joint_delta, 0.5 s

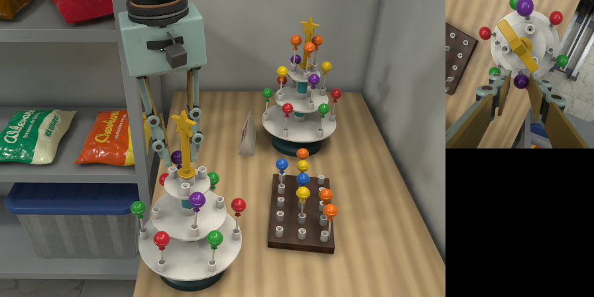R joints 27 43 102 -7 35 -35, 724 -374 235, -2 -7 -100, -24 97 -6, 32. Torso joints 221. Base. Camera 63 -458 704, 82 1 -58, 1 -100 0

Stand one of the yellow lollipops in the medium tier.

R500500499500500500500
